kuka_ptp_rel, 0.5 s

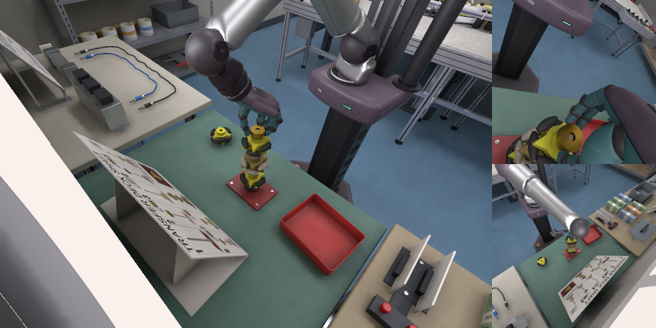R joints 17 49 38 67 -5 101 -140, 521 61 249, 0 0 -100, -92 38 0, 33, tips 15 22 124, 24 70 126, 6 70 126, -10 43 56, -22 42 51. Torso joints 697. Camera 852 410 655, -44 -51 -74, -79 61 4

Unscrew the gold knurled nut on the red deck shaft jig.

PTP_REL {A1 9.91, A2 -13.40, A3 -5.42, A4 19.99, A5 23.57, A6 -32.18, A7 30.97}
GRIP(44.1)
SET_thumb({thumb_x -0.1, thumb_y -1.5, thumb_z 0.0})
SET_index({index_x 0.0, index_y 1.8, index_z 0.0})
SET_middle({middle_x 0.0, middle_y 2.7, middle_z -0.1})
SET_ring({ring_x 0.1, ring_y -2.0, ring_z 5.1})
SET_little({little_x 0.4, little_y -1.8, little_z 4.9})
